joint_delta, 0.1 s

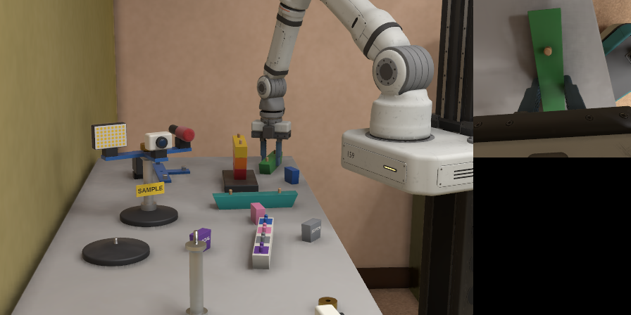R joints 78 48 112 0 21 53, 158 -476 23, 0 0 -100, -75 66 0, 31. Torso joints 548. Base. Camera 1187 1431 533, -42 -88 -22, -90 43 0

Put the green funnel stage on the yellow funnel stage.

R501490504500506499469 B500500500
